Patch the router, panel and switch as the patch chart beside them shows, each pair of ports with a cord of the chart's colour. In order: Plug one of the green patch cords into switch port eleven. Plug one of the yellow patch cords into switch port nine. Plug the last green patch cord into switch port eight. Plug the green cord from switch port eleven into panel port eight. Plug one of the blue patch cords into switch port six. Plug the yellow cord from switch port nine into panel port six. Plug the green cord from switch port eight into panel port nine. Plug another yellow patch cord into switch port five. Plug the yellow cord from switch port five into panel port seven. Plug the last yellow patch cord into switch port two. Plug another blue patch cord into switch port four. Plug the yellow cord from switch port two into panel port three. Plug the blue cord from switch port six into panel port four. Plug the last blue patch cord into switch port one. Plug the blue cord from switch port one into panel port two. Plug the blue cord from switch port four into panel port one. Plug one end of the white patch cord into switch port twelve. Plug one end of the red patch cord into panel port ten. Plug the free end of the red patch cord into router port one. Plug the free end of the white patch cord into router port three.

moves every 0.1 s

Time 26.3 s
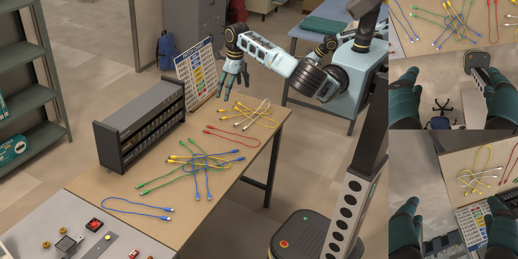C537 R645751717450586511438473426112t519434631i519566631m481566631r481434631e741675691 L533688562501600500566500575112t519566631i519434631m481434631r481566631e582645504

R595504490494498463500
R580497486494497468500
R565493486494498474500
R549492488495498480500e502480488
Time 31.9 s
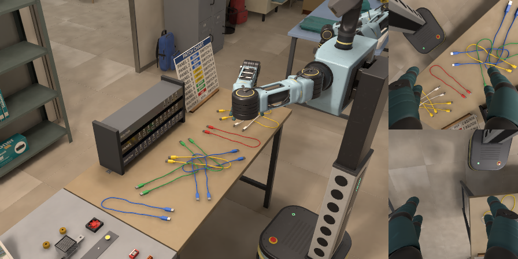C537 R663750720500600500438500422112t519434631i519566631m481566631r481434631e728660691 L553743605500600500404500473112t519566631i519434631m481434631r481566631e541683529

B556512519
B558512519
B558512519
B557512519
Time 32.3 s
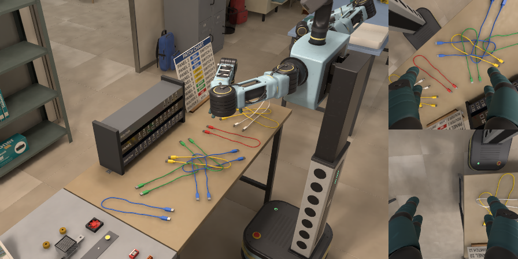C537 R633750732500600500443500418112t519434631i519566631m481566631r481434631e701660706 L529743610500600500405500467112t519566631i519434631m481434631r481566631e522683533

B554511518
B549510516
B542509514
B533507512
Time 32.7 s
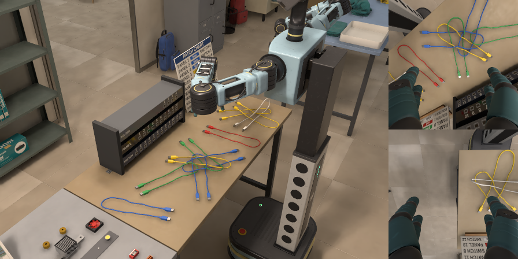C537 R609750740500600499446500416112t519434631i519566631m481566631r481434631e676660718 L510743614500600500407500463112t519566631i519434631m481434631r481566631e506683537

B524505508
B514503505
hold
hold
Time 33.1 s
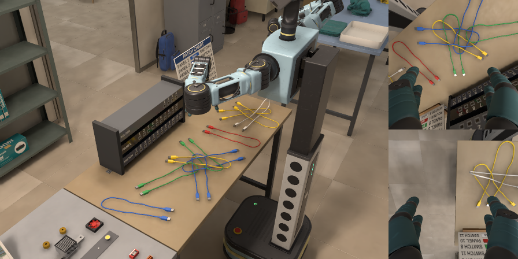C537 R602750741500600500447500415112t519434631i519566631m481566631r481434631e668659721 L506743614500600500408500462112t519566631i519434631m481434631r481566631e501683537

hold
hold
hold
hold
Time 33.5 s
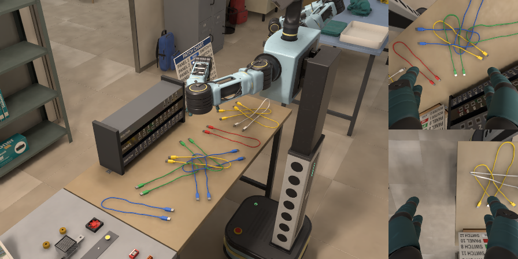C537 R603750742500600500447500415112t519434631i519566631m481566631r481434631e668660721 L506743614500600500408500462112t519566631i519434631m481434631r481566631e501683537

hold
hold
hold
hold
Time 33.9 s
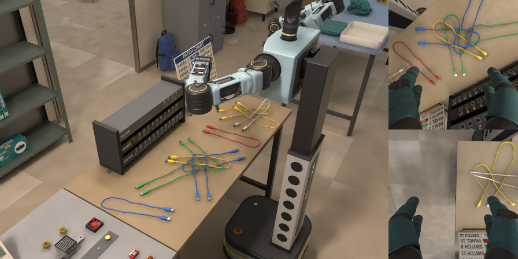C537 R603750741500600500447500415112t519434631i519566631m481566631r481434631e668660721 L506743614500600500408500462112t519566631i519434631m481434631r481566631e501683537

hold
hold
Rt500509500i500491500m500491500r500509500 L496513502500499500500t500490500i500510500m500509500r500490500
Rt500512500i500488500m500488500r500512500 L491528505500497500500t500488500i500512500m500512500r500488500
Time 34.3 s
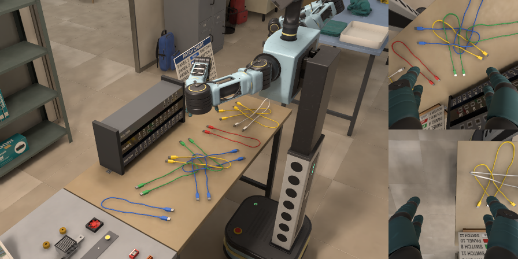C537 R603750742500600500447500415108t519438632i519562632m481562632r481438632e668660721 L505745614500600500408500461107t519561632i519438632m481438632r481562632e501683538

Rt500511500i500489500m500489500r500511500 L484548509500494500500t500489500i500511500m500512500r500488500
Rt500511499i500489499m500489499r500511499 L479561513500491500500t500489500i500511500m500511500r500489500
Rt500511500i500489500m500489500r500511500 L476571514500488501500t500489500i500511500m500511500r500489500
Rt500511500i500489500m500489500r500511500 L475574515500487501500t500489500i500511500m500511500r500489500
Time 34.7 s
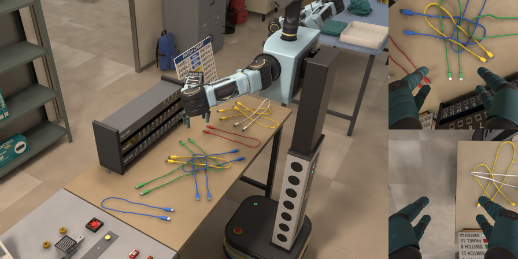C537 R603750742500600500447500415080t519453631i519549631m481549631r481451631e668660721 L498766619501600499413501451079t519547631i519451632m481451632r481549631e498690544

Rt500512500i500488500m500488500r500512500 L474573515501487502500t500489500i500511500m500511500r500489500e492526531
Rt500512500i500489500m500489500r500511500 L474569515501489501500t500489500i500511500m500511500r500489500
Rt500512500i500489500m500489500r500511500 L476556514501492501500t500489500i500511500m500511500r500489500
Rt500511500i500488500m500488500r500512500 L479541512t500488500i500511500m500511500r500489500
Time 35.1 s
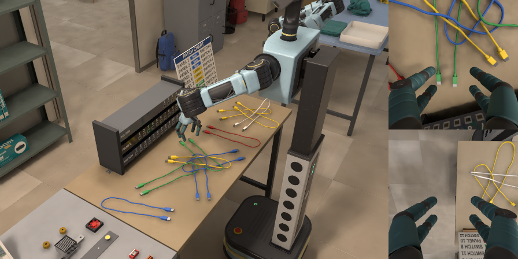C537 R603750742500600500447500415053t519467631i519536631m481536631r481464631e668660721 L489789624501600499419501441054t519534631i519463632m481463632r481536632e495699555

Rt500505500i500489500m500489500r500511500 L486523508t500495500i500511500m500511500r500489500
Rt500504500i500495500m500495500r500505500 L493510504t500495500i500505500m500505500r500495500
Rt500501500 Lt500499499
Rt500508499i500490498m500490498r500510498 Lt500491498i500510497m500510497r500490497
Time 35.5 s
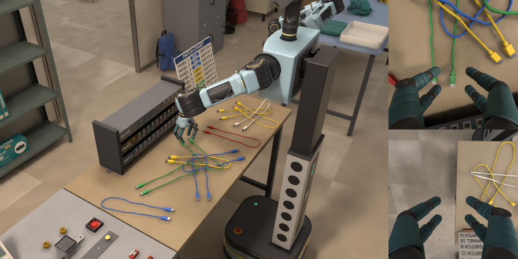C537 R603750742500600500447500415041t519472631i519529631m481529631r481471631e668660721 L487793626501600500420500440042t519528631i519470632m481470632r481530632e495702559

Rt500501500i500498500m500498500r500502500 Lt500499499i500502499m500502499r500498499
Rt500507498i500489497m500489497r500511497 Lt500493499i500511498m500511498r500489498
Rt500498500i500502500m500502500r500498500 Lt500503501i500498501m500498501r500502501
hold
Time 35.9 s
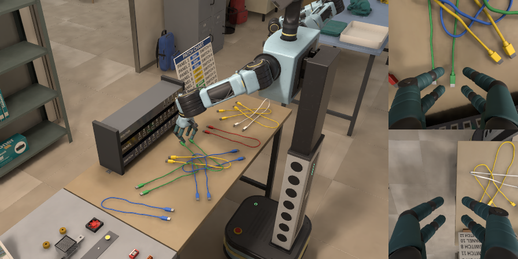C537 R603750742500600500447500415031t519476630i519523630m481523630r481477630e668660721 L487793626500600500420500440031t519524631i519477630m481477630r481523630e495702559

R501499498t500496501i500505501m500505501r500495501
hold
hold
hold
L501508499
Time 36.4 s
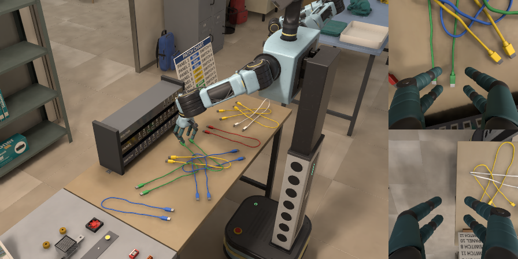C537 R603750741500600500447500415038t519473631i519527631m481527631r481473631e668660721 L487793626500600500420500440037t519527631i519473631m481473631r481526631e495702559

L501516500500501501500
L501522500
L501522501
L500519500
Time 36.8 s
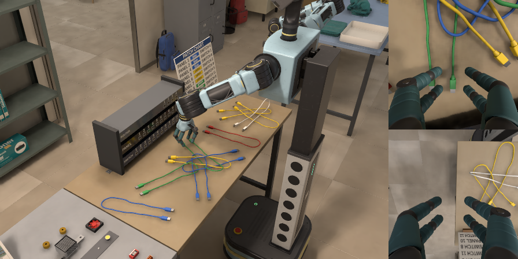C537 R603750741500600500447500415038t519473631i519527631m481527631r481473631e668660721 L487799627500600500419500441037t519527631i519473631m481473631r481527631e496705561

L500516500
L500513499
L500511499
L501507499
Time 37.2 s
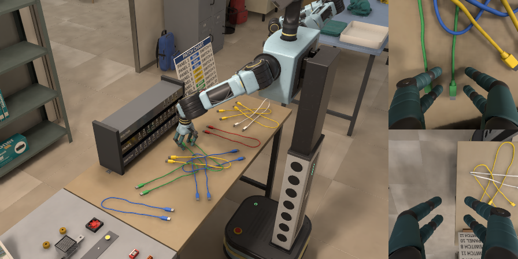C537 R603750741500600500447500415038t519473631i519527631m481527631r481473631e668660721 L487804627500600500419500441037t519527631i519473631m481473631r481527631e496708563

hold
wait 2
L500501499
L500502499
hold
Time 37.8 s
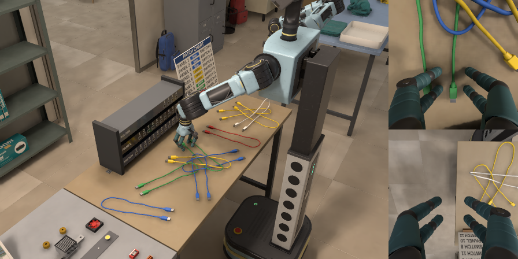C537 R603750741500600500447500415038t519473631i519527631m481527631r481473631e668660721 L487806627500600500419500441037t519527631i519473631m481473631r481527631e497708563

L500502499
hold
Li500499500m500499500
hold
Lt500495500i500504500m500504500r500495500
L500500499
